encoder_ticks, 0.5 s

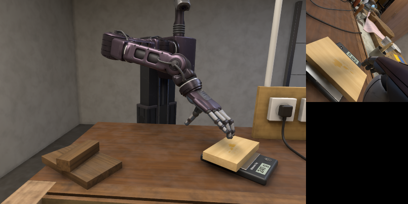R joints 88 79 -103 100 76 -40 19, 492 -366 91, -1 1 -100, 99 15 -1, 81, tips 13 -26 94, 18 104 94, 3 105 95, -11 106 92, -25 101 75. Torso joints 736. Camera 763 -811 271, -74 65 -20, 66 75 2
3047,2948,881,3190,2912,1589,2267,81,13,-26,94,18,104,94,3,105,95,-11,106,92,-25,101,75,736

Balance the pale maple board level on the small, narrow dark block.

3034,2814,882,3158,2813,1566,2482,81,13,-27,94,18,104,95,3,105,96,-11,106,92,-25,102,75,735
